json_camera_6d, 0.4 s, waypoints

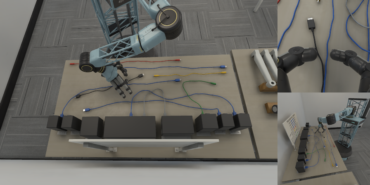R -77 -95 1030, 72 25 65, 12 88 -46, 23, tips 0 -24 158, 30 123 158, 0 22 160, -30 125 157. Base. Camera 976, -7 -38 -92
{"arm": {"position": [-0.077, -0.095, 1.030], "rotation": [0.682, -0.411, -0.605, 0.117, 0.878, -0.464], "gripper": 0.023, "thumb": [0.000, -0.024, 0.158], "index": [0.030, 0.123, 0.158], "middle": [0.000, 0.022, 0.160], "ring": [-0.030, 0.125, 0.157]}, "base": [0.000, 0.000, 0.000]}

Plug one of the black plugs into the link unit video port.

{"arm": {"position": [-0.017, -0.116, 1.055], "rotation": [0.642, -0.527, -0.557, 0.290, 0.839, -0.460], "gripper": 0.022, "thumb": [0.000, -0.024, 0.158], "index": [0.030, 0.125, 0.157], "middle": [0.000, 0.022, 0.160], "ring": [-0.030, 0.124, 0.157]}, "base": [0.000, 0.000, 0.000]}
